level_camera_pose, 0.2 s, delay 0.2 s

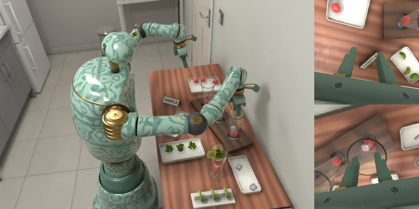R 312 884 986, 12 99 2, 9 1 -100, 29. L 97 840 1376, 18 98 1, 8 0 -100, 38. Base. Camera 1083, -5 64 77, 100 8 0
R578721497512599502509501400029 L524710594518598501508500400038 B500500500

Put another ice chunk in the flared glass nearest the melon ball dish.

R578714484514599503514501401029
